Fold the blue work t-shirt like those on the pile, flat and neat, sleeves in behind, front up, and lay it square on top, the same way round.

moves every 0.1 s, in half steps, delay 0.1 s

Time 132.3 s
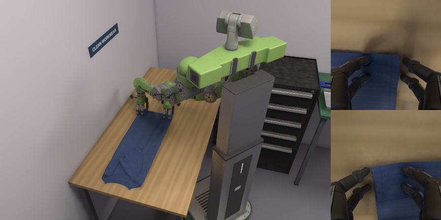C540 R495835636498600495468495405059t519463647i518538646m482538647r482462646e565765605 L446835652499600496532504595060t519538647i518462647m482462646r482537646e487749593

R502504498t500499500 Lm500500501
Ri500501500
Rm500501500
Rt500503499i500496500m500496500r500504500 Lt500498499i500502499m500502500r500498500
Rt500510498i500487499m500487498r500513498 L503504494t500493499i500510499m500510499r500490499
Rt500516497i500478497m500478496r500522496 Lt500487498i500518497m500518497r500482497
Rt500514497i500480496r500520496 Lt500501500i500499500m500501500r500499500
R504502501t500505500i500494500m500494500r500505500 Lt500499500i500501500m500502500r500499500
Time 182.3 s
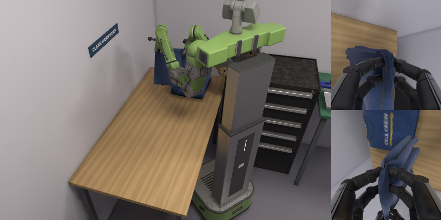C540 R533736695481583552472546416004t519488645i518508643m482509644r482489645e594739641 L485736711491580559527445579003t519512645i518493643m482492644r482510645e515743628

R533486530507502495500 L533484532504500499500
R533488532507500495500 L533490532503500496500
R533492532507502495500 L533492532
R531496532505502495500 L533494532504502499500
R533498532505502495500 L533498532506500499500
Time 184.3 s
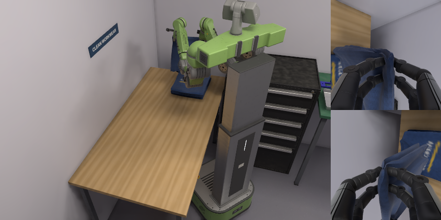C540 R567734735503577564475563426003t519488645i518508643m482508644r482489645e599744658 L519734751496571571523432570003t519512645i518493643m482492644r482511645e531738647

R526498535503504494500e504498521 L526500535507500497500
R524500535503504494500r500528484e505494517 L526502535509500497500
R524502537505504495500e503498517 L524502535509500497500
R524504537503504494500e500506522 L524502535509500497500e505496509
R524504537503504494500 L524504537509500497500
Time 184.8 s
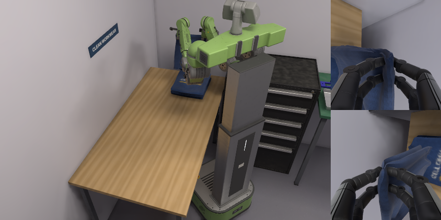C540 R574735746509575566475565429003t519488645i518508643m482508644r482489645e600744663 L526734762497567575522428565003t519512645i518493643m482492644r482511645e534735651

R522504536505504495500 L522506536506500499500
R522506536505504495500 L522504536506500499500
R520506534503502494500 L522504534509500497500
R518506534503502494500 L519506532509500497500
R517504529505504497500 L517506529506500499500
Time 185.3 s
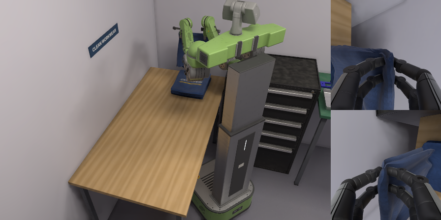C540 R580737757515573567477568431003t519488646i518508643m482508643r482489645e600745669 L532737773498562578520424561003t519512645i518493643m482492644r482511645e537732655

R516504527503504496500 L514506527506500499500
R512504524503502496500 L512504522506500499500
R511504520503502496500 L511502520506500499500
R507504516503502496500 L509502516504500499500
R506500513 L506502511504500499500
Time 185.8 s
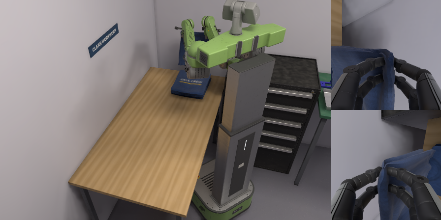C540 R583739765519571567477570432003t519488646i518507643m482508643r482489645e600745672 L536739781499560580520421559003t519512645i518493643m482492644r482511645e539728657

R507500509502500498500 L505500509
R505500505 L503500505502500498500
R502498502 L502498500
hold
hold
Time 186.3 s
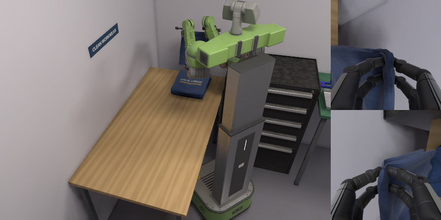C540 R584739767519571568477570433003t519488646i518507643m482508643r482489645e601745674 L537739783499558581519420557003t519512645i518493643m482492644r482511645e539727658

hold
hold
hold
R497496493 L497496493
R497496491
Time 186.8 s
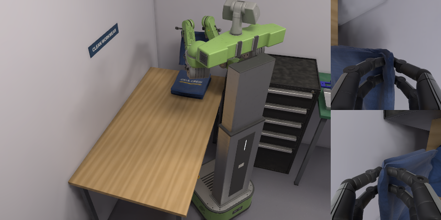C540 R584739767519571568477571433003t519488646i518507643m482508643r482489645e600745673 L537739783499558581519420557003t519512645i518493643m482492644r482511645e539727658

hold
hold
hold
L499498496
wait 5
R500498498 L500498498502500500500
R502498502 L502498500504498501500
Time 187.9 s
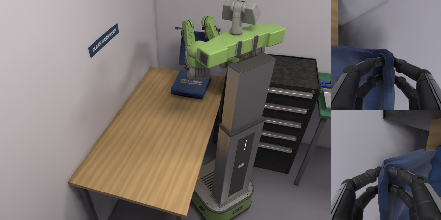C540 R584739767519571568477571433003t519488646i518507643m482508643r482489645e600745673 L536739783499558581519420557003t519512645i518493643m482492644r482511645e539727658

R505498505502500498500 L506500503504498501500
R505500505 L507500505504498499500
R507502507 L507500507506498499500
R508502510504500499500 L507502509508498501500
R508502510 L507504509508496499500
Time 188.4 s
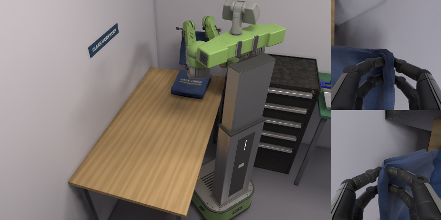C540 R586739770520570569478571434003t519488646i518507643m482508643r482489645e601746674 L538740785498555584518418554003t519512645i518493643m482492644r482511645e540728658

R508504512504500499500 L508504510508496499500
R510504514 L508504512510496500500
R510506512504500499500 L508508512512494500500
R508508510506500499500 L508510510512494500500
R507510507 L507512505512496500500
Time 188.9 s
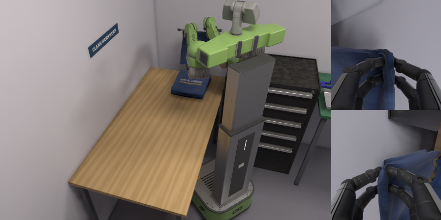C540 R588741774521567571478574436003t519488646i518507643m482508643r482489645e602748675 L540742790494548588516414548003t519512645i518493643m482492644r482511645e543729659

R505512505504500499500 L506512503510496500500
R504512501 L502514498508496499500
R502516498 L501516496506498501500
R502520498 L501520496504498501500
R502524498 L500522498
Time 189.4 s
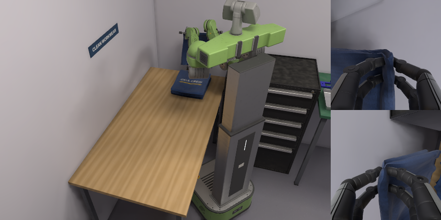C540 R589746776521566572479575438003t519488646i518507643m482508643r482489645e604751674 L542746791491542591515411542003t519512645i518493642m482492643r482511645e544732658

R501524496 L500526498504498501500
R501524496 L501526496
R501524496 L501524494502500498500
R501522496 L501520494502500498500
R501518496 L499518496
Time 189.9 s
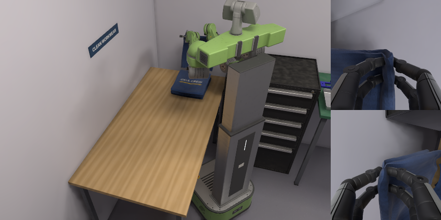C540 R590753776521566572479575438003t519488646i518507643m482508643r482489645e605755672 L542754792491540591514410541003t519512645i518493642m482492643r482511645e544735657

R499512496 L497512493500500500500
R497506493500500500500 L495504491496502499500
R496504487498500500500 L495502485492502501500
R493502481496502499500 L494500479492504501500
R492500474496502499500 L490502474492504501500
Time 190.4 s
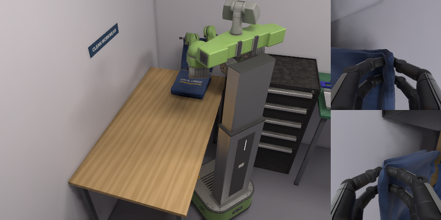C540 R589757775521567571479575437003t519488646i518507643m482508643r482489645e605756671 L542757790492543590515412544003t519512645i518493642m482492643r482511645e543737656

R491500472496500499500 L489500472490504500500
R489502470496502501500 L489500470490504500500
R489502468496502499500 L489500468491504503500
R491500470496502499500 L489500470491504503500
R491502472496502499500 L489500472490504500500
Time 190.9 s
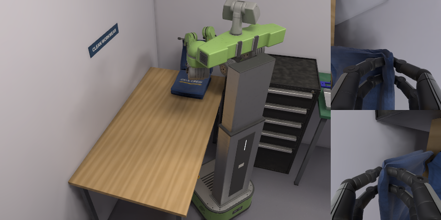C540 R587758768522569569478572434003t519488646i518507643m482508643r482489645e604757667 L539758783495551586518416551003t519512645i518493642m482492643r482511645e541742653

R490502474496500499500 L490502474490504500500
R490504476496500501500 L490504476492502501500
R492506476 L490504476492502499500
R492504476498500500500 L492504476492502499500
R492504476496500501500 L492506476494502501500
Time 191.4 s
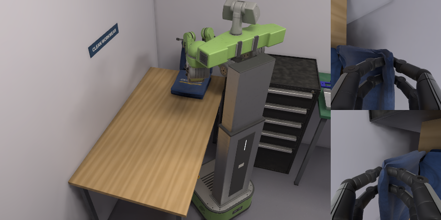C540 R585759761522572566477570432003t519488646i518507643m482508643r482489645e604758664 L537760777497558581519420557003t519512645i518493643m482492644r482511645e539744651

R492506476 L492504476494502501500
R494506477498500500500 L492506478492502501500
R494506479498500500500 L491504480494502501500
R493506481498500502500 L493504481494502501500
R493504483498500502500 L493506483494502499500
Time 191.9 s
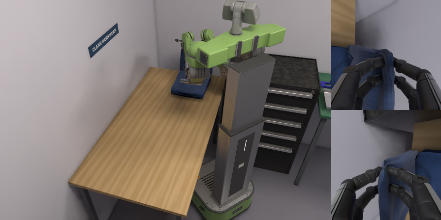C540 R583762756521574564477568430003t519488646i518507643m482508643r482489645e604759661 L535762772499563578521424562003t519512645i518493643m482492644r482511645e538746649

R495504485 L493504484494502499500
R495504485498500500500 L495502485
R496504487 L496502487498502502500
R496502489498500500500 L496502489496502501500
R498502489 L496502489
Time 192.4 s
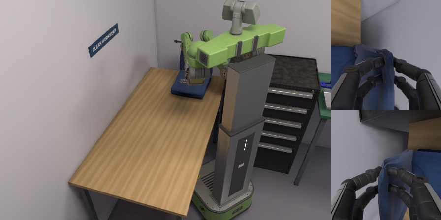C540 R582763753521575563476566429003t519488646i518507643m482508643r482489645e604759660 L534763768500566575523427564003t519512645i518493643m482492644r482511645e537747648

R497500491 L497500491498500500500
hold
hold
hold
hold
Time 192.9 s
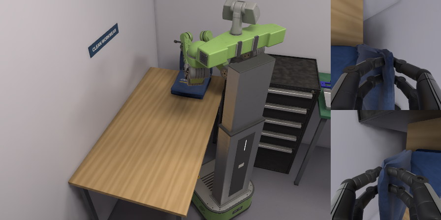C540 R581764752521575563476566429003t519488646i518507643m482508643r482489645e604759660 L533764767500567574523428566003t519512645i518493643m482492644r482511645e537747648

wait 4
R499500492 L497498491
R496500487498500502500 L496500487498500500500
R495500483 L495500483496500499500
R493500481498500502500 L493500481496502501500
R492502474496500501500 L492504474494502501500
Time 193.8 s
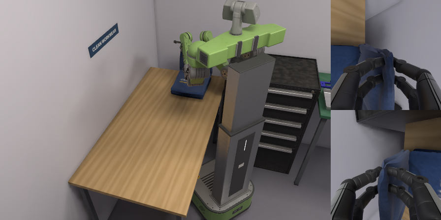C540 R580764749520577561475564428003t519488646i518507643m482508643r482489645e605760658 L533764765500569572523430567003t519512645i518493643m482492644r482511645e537748647

R491504472496500501500 L491506472494500501500
R489506470496500501500 L489506470494500501500
R489506468496500501500 L487506469492502501500
R489508468494502501500 L489506470492502501500
R489510470494502501500 L489508470492502501500
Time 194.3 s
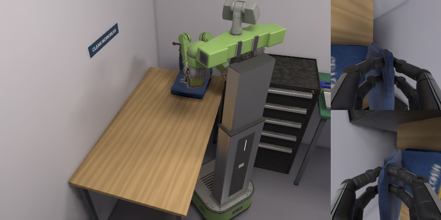C540 R578767742519579558474561425003t519488646i518507643m482508643r482489645e605760655 L530767757501574568524434571003t519512645i518493643m482492644r482511645e535750644

R489510470495500503500 L489510470492502501500
R491510470495500503500 L491510470492502501500
R491510472496500501500 L491510470492500499500
R489512470496500501500 L489510472494500499500i500524487
R489512472496500501500 L489512472494502501500
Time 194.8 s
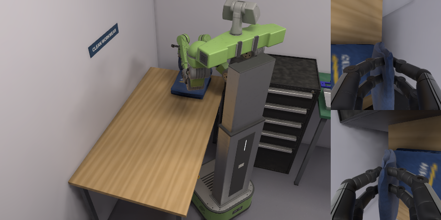C540 R575770734518582554473557422003t519488646i518508643m482508644r482489645e606761651 L527770750502578563525439575003t519512645i518493643m482492644r482511645e534753640

R491512472494500501500 L491514472494502501500
R491512472 L491514472494502501500
R491514472496500501500 L491514472494500501500m500525486
R491516472496500501500 L489516472492500499500
R489516472496500501500 L488514474492502499500
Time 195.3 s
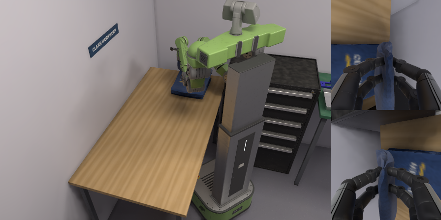C540 R572774727517584551472554420003t519488646i518508643m482508644r482489645e607762648 L524775742502582558526444579003t519512645i518493643m482492644r482511645e533756637

R490518474496500501500 L490516474494502501500
R492516476496500501500 L492516476494500501500
R494514479496500501500 L493514481
R495512483496500501500 L495512483496502499500
R496508485 L495508485496502499500
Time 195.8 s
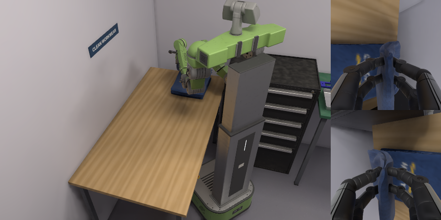C540 R570779721516586548472550418003t519488645i518508643m482508644r482489645e608763645 L522779737503584554527448581003t519511645i518493643m482492644r482510645e532758634

R496506489 L496504489
R497502493 L499502494
hold
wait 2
Rm500475486
hold
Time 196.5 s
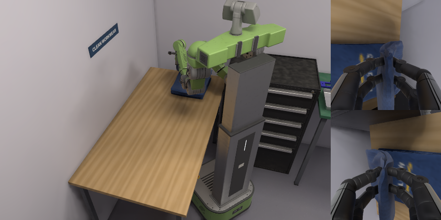C540 R569780720516587547472550418003t519488645i518508643m482508644r482489645e608764645 L522780736503585553527448581003t519511645i518493643m482492644r482510645e531759633

R502498498 L500498498
hold
hold
L500498498
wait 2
R499502496 L499500494
R497504491 L497504491
R496506487 L496508487498500500500
R495510485 L496510485
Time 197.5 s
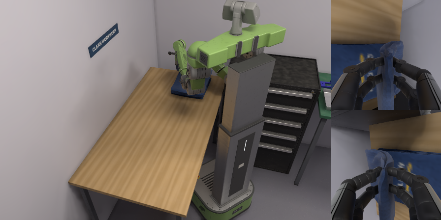C540 R569781719516587547472550418003t519488645i518508643m482508644r482489645e609764644 L521781735503585553527449581003t519511645i518493643m482492644r482510645e531760632

R495514481 L495512481
R494518479 L494516479498502500500
R492520476 L492518476
R492520476 L490520476498500500500
R492522476 L490522476498500500500
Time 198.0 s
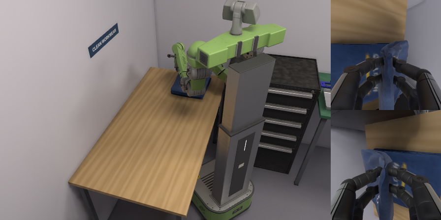C540 R567786715516587547472550418003t519488645i518508643m482508644r482489645e610767641 L520786730504586551528450582003t519511645i518493643m482492644r482510645e531763628

R490524476500498500500 L490524476498500500500
R490524474 L490524476496500499500
R492524474 L492524476496502499500
R492524476 L492522476
R492524478 L492524476498500500500
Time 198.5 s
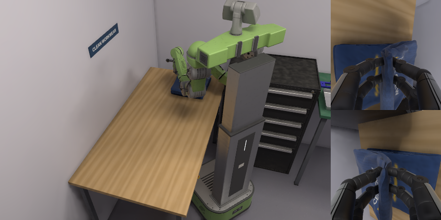C540 R565793708516587548473550418003t519488645i518508643m482508644r482489645e612770637 L517793724505587549528451583003t519511645i518493643m482492644r482510645e530767622

R492524478 L492522476498500500500
R492524478 L492524478496502499500
R492524478 L490524478
R492524478 L490526478498500498500
R492526478 L492526478498500498500
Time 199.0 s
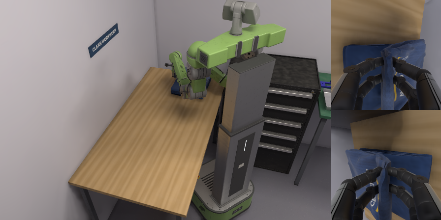C540 R562800703516587548472550418003t519488645i518508644m482508644r482489645e614773635 L514800718505588547528453584003t519511645i518492643m482492644r482510645e530770617

R492526478 L493526481496502499500
R494528479 L493526481
R493526481 L493526481498500500500
R493526481 L493526481498500500500
R495528481500500502500 L493526481496502499500
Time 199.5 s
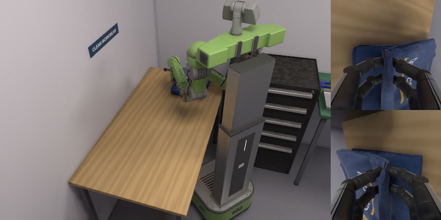C540 R560807698516587548473550418003t519488645i518508644m482508644r482489645e615775633 L512807713507589545528455584003t519511645i518492643m482492644r482510645e530773613

R495526483 L493524483
R495522485 L495522485498500498500
R496520487 L496520487
R498516489 L498518489498500500500
R499512492 L499512492
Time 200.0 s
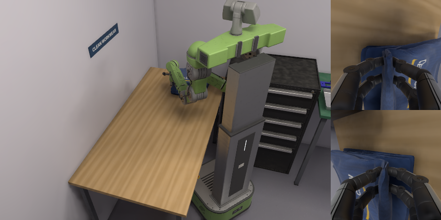C540 R558814694515587548472550418003t519488645i518508644m482508644r482489645e617777632 L511814710508590544528456585003t519511645i518492644m482491644r482510645e530775611

R499508494 L499508494
hold
hold
hold
hold
R501500496496500501500i500476487m500475487r500527485 L501498496496502501500t500482491i500524487r500473485
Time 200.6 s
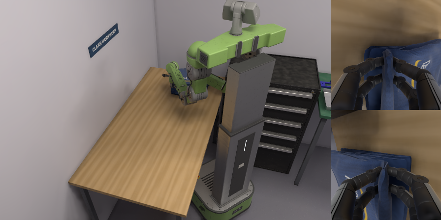C540 R558816693515587548472550418003t519488645i518508644m482508644r482489645e617778632 L510816709508590543528456585003t519511645i518492644m482491644r482510645e530775610

R501498494493500503500t500514494i500484493m500483493r500519491 L501498494494502501500t500488495i500516493m500517492r500481491
R499498496491500503500t500501499i500501500m500500499r500503498 L499498494494500501500t499500500i500499500m500500499r500498499
R499498496491500503500t500495501i500508502m500507502r500495501 L499498494494500501500t500506502i500491503m500492502r500506502
R501498494491500503500t500489501i500515502m500514502r500488501 L501498494491500503500t500512502i500485503m500486502r500513502
R501498494491500503500t499493501i500510502m500509502r500492501 L499498494491502503500t500507501i500490502m500491502r500509502
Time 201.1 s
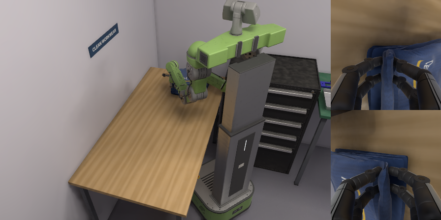C540 R558816692513590541471543414015t519484646i518515645m482515646r482485646e616777633 L510816707507592537529462588016t519517646i518485646m482485646r482515646e529774612

R501498494491500503500t499492500i500510501m500510501r500490501 L499498494492502501500t500508501i500490501m500490501r500510501
R499498494491500503500t500498500i500503500m500503500r500497500 L499498496494500501500t500501500i500497500m500498500r500502500
R499498494491500503500t500493500i500507500m500507500r500493500 L501498496494500501500t500506500i500494500m500494500r500506500
R501496496491500503500t500497500i500502500m500502500r500498500 L501498494491500503500t500501500i500499500m500499500r500501500
R501498496487500504500t500493500i500507500m500507500r500493500 L499498494489500502500t500506500i500494500m500493500r500507500
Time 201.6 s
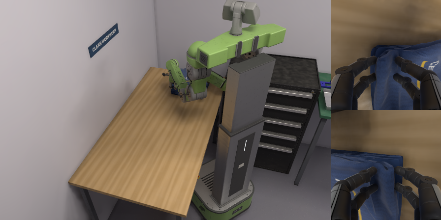C540 R557816691511594533470535411036t518474647i518526646m482526647r482475647e616776633 L510816706506595531531469590034t519525647i518475647m482475647r482525647e529772615

R501500494485500504500 L499496496487500502500t500505500i500494500
R501498496485500505500 L499496496487502502500
R499496496485500505500 L501498496485502504500
R499498494485500505500 L501498494485500504500
R501498494485500505500 L501498494487500502500
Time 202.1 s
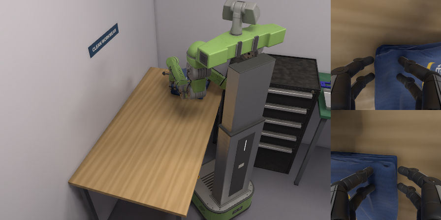C540 R557816689506598519469520407045t518470647i518530646m482530647r482470647e614775636 L509815705504598518532481593045t519530647i518469647m482470647r482530647e528768620

R501498494485500505500 L499498494487500502500
R499498494487500504500 L497496493486500502500
R497500491489500504500 L497496491489500502500
R498500489489500504500 L498498487491500503500
R496500485489500502500 L496500485493500503500
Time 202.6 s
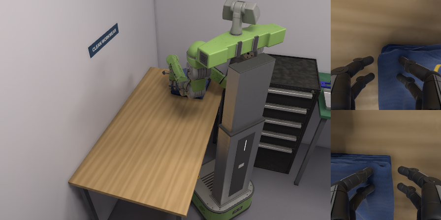C540 R556816687502600507468507405045t518469647i518530646m482530647r482470647e614774637 L508815703503600508532492594045t519530647i518469647m482470647r482530647e528765624

R496498485491500503500 L496500485493500503500
R497500483491500503500 L495500483493500503500
R495500483491500503500 L497500483493500503500
R495500483491500503500 L495502483493500503500
R497500483493500503500 L497500483494500501500
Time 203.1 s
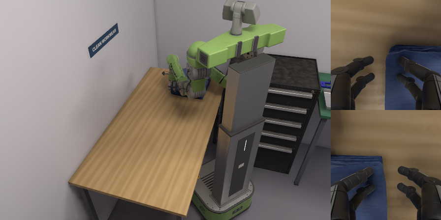C540 R555816683500600499468499405045t518469647i518530646m482530647r482469647e613774638 L507816699500600502532498595045t519530647i518469647m482470647r482530647e528765624

R497500483496500501500 L497498483496500501500
R497498483 L497498483
R496498485 L495500483
R496500485 L496500485
R496500485 L496498487
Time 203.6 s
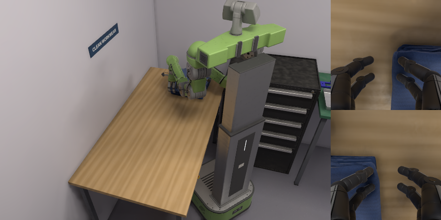C540 R554816679500600497468497405045t518469647i518530646m482530647r482469647e614774637 L506816695500600500532500595045t519530647i518469647m482470647r482530647e528765621

R496500485 L496498485
R496498485 L496498485
R496498487 L496498485
R496498487 L496498485
R498498487 L498498487
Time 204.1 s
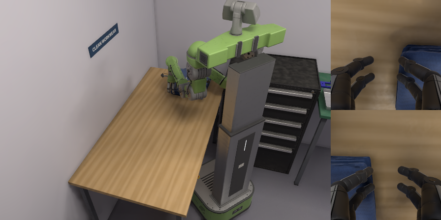C540 R552816676500600497468497405045t518469647i518530646m482530647r482469647e614774636 L505816691500600500532500595045t519530647i518469647m482470647r482530647e528766618

R499498492 L499498492
hold
hold
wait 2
R500492498 L496490499
R500486498t500498500i500502500m500502500r500498500 L488480500502498500500t500501500m500499500r500501500
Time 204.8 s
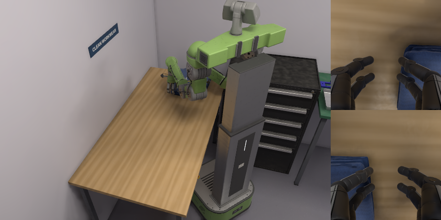C540 R552816675500600497468497405045t518469647i518530646m482530647r482469647e614774636 L504815690500600500532500595045t519530647i518469647m482470647r482530647e528766618

R501480496502498500500e500482500 L480468501504494503500e490498508
R501474496502496500500t500497500i500503500m500503500r500497500e500478498 L473462501504492503500t500502500i500499500m500498500r500502500e488498512
R501470496502496500500t500497500i500503500m500503500r500497500e498476500 L469460505504492503500e492498509
R499468496502496500500i500503500m500503500e498488500 L462462508502492502500i500498500m500498500r500502500e483482517
R499468496502496500500t500496500i500504500m500504500r500496500 L458466511501490504500t500502500m500498500
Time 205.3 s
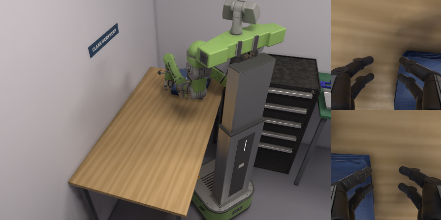C540 R552809674499600498471498404051t518466647i518533646m482533647r482466647e614769635 L497806691498600503526498596047t519532647i518469647m482468647r482532647e524764621

R497468495502496500500t500498500r500497500 L458472511503490505500i500498500m500498500r500502500
R497468495502496498500t500496500i500505500m500505500r500495500 L456474511505490505500m500498500
R495468495500494498500i500503500m500503500r500497500 L453474514505490507500t500502500i500498500m500498500r500502500
R493470493500492500500t500495500i500505500m500505500r500495500 L451476516503490507500r500502500
R491472492500492500500t500498500i500502500m500502500r500498500 L450478518503490505500t500502500i500498500m500498500r500502500
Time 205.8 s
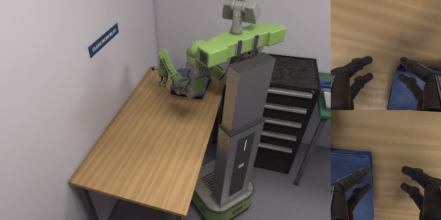C540 R551801673500600500475500403061t518462647i518538646m482538647r482462647e613764636 L484799695493600505517496598052t519534647i518466647m482466647r482534647e519759626

R487470494500492500500t500495500i500505500m500505500r500495500 L448482521505490505500i500498500r500502500
R483472493500492500500t500498500i500503500m500503500r500497500 L447486523505490507500t500502500i500497500m500498500r500502500
R483474493500492500500t500495500i500505500m500505500r500495500 L448488521503492507500m500498500r500502500
R485476493500492500500t500498500i500502500m500502500r500498500 L452490518503492505500t500502500m500498500r500502500
R489482492t500495500i500505500m500505500r500495500 L465494514503494505500i500498500m500498500r500502500
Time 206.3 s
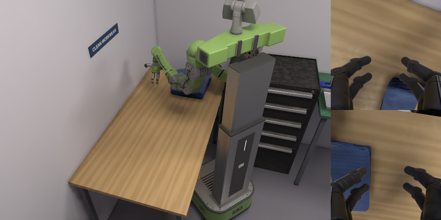C540 R546793672500600500483500401072t518456647i518544646m482544647r482456647e609758637 L469796702488599507509494599057t519537647i518463647m482464647r482536647e511754632

R493488495500496500500 L476496510504496503500
R496494497 L489496504
R500496498
L502498500
Re511472494
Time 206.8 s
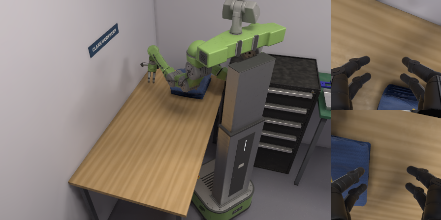C540 R545791671500600500485500401079t518452647i518548646m482548647r482453647e608756637 L465795704487599508506493600059t519537647i518462647m482462647r482538647e510752633

hold
Re511472496
Re511472496
Re511472496
R502500500
Re511472496
Re511468494
Re511470494
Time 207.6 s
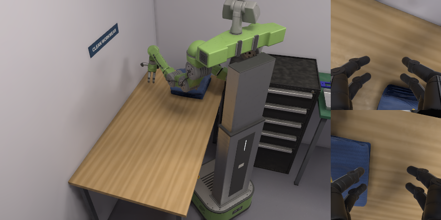C540 R545791671500600500485500401079t518452647i518548646m482548647r482452647e608757637 L465795704487599508506493600059t519537647i518462647m482462647r482538647e510752633

Re511470494 L502498498
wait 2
B502498495
B509494482
B517489465
B523485450
B527481442
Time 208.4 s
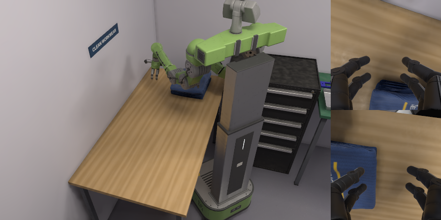C540 R553791682500600500476500403079t518452647i518548646m482548647r482452647e614757643 L477795723488599510516492598059t519537647i518462647m482462647r482538647e515752649

B528480441
B525483447
B518488460
R498494486502500500500 B510493477
hold
